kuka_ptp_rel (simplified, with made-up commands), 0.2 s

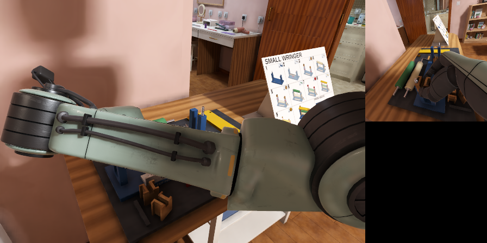R joints -44 29 66 -54 -96 147, 671 272 173, 68 -1 -73, -4 -100 -2, 14, tips 19 32 149, 21 76 150, 8 54 76, -13 51 67. Torso joints 768. Base. Camera 219 388 474, 71 -48 -51, -55 -84 2

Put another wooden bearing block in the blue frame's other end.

PTP_REL {A1 -0.03, A2 0.53, A3 -5.61, A4 0.26, A5 2.96, A6 4.15}
GRIP(0.0)
